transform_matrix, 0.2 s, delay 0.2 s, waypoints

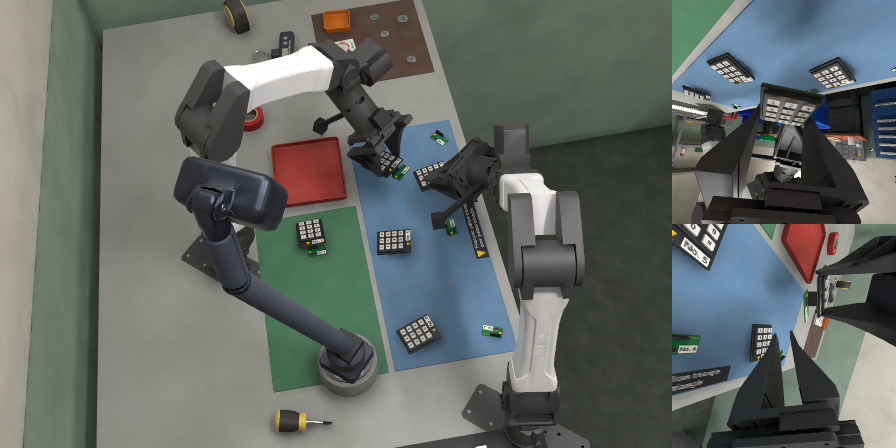R 362 46 85, 19 83 -53, -4 54 84, 15. L 352 135 97, -3 -66 -75, 99 -11 6, 50. Camera -444 -389 1316, 43 36 -83, 54 -84 -8
right matrix: -0.981 -0.045 0.186 0.362 0.133 0.542 0.830 0.046 -0.138 0.839 -0.526 0.085; gripper: 0.015
left matrix: 0.120 0.992 -0.032 0.352 0.743 -0.111 -0.660 0.135 -0.659 0.056 -0.750 0.097; gripper: 0.050

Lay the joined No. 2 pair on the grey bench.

right matrix: -0.978 -0.112 0.176 0.286 -0.003 0.852 0.524 -0.039 -0.208 0.512 -0.833 0.075
left matrix: 0.312 0.923 -0.224 0.260 0.680 -0.382 -0.626 0.075 -0.664 0.042 -0.747 0.087; gripper: 0.040
